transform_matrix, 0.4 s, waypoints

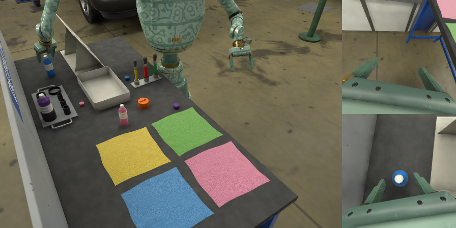R 5 -765 129, -34 -26 -90, -60 80 -1, 76. L 381 328 108, 64 0 -77, 0 -100 0, 110. Base. Camera 1547 -421 885, -73 20 -65, 26 96 0
right matrix: -0.727 -0.595 -0.343 0.005 -0.534 0.804 -0.262 -0.765 0.432 -0.007 -0.902 0.129; gripper: 0.076
left matrix: 0.766 0.001 0.643 0.381 0.001 -1.000 0.001 0.328 0.643 0.000 -0.766 0.108; gripper: 0.110
base: 0.000 0.000 0.000

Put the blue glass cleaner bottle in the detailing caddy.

right matrix: -0.731 -0.588 -0.345 -0.005 -0.528 0.809 -0.259 -0.771 0.432 -0.007 -0.902 0.076
left matrix: 0.766 0.001 0.642 0.381 0.001 -1.000 0.001 0.328 0.642 0.000 -0.766 0.108
